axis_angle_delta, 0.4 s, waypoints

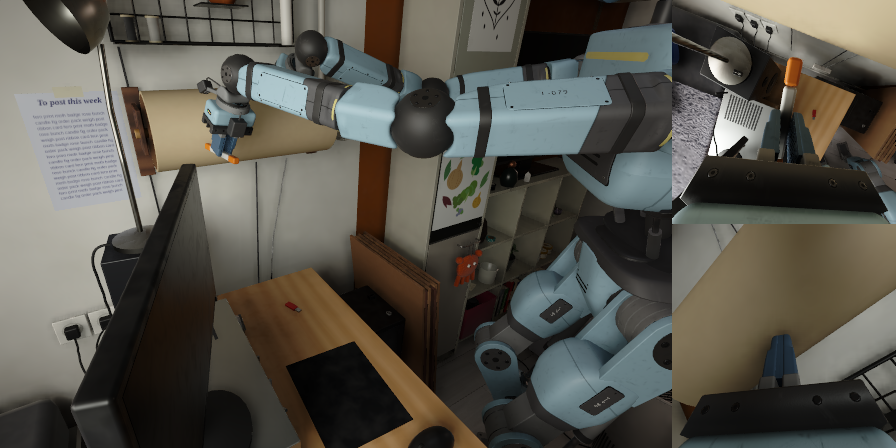R 855 -82 583, 64 -43 -63, 76 47 45, 0. L 910 151 486, 42 -9 -91, -54 -82 -17, 13. Camera 460 885 694, 21 -87 -43, -97 -24 1

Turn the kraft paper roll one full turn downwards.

right position: -2.3 2.3 -7.2; rotation: -0.75 -0.66 0.00 15.9
left position: 0.2 -0.1 -0.2; rotation: 0.55 0.84 -0.02 0.1; gripper: 0.0
